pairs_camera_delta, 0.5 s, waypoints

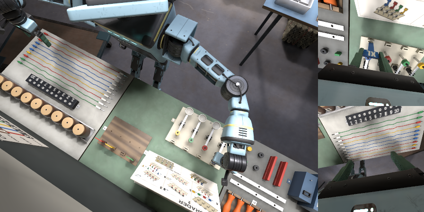R -572 -318 868, 0 31 95, -88 -46 15, 110. L 302 289 926, 0 31 95, -86 -48 16, 43. Base. Camera 1107, 0 -31 -95

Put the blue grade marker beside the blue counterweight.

R: position x=+0 y=+0 z=+0 rotation rx=+0.1 ry=-0.1 rz=+0.1 | L: position x=-1 y=+10 z=+5 rotation rx=+0.3 ry=+0.0 rz=-0.8 grip=-10 | base forward=-1 left=+0 turn_left=+0.0
